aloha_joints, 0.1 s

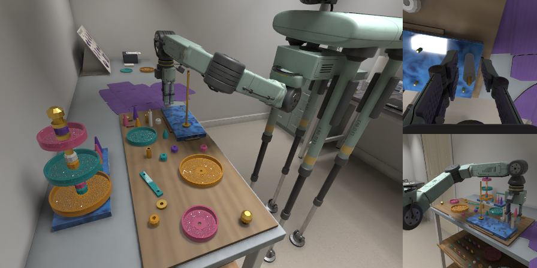R joints -21 110 83 101 69 93 88, 637 -264 81, 0 0 -100, 18 -98 0, 32. Torso joints 597. Base. Camera 836 596 450, -35 -77 -53, -93 37 7
[-0.361, 1.923, 1.441, 1.755, 1.201, 1.628, 1.534, 0.27, 0.597, 0.000, 0.000, 0.000]

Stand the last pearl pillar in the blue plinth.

[-0.360, 1.936, 1.418, 1.721, 1.187, 1.659, 1.590, 0.27, 0.597, 0.000, 0.000, 0.000]
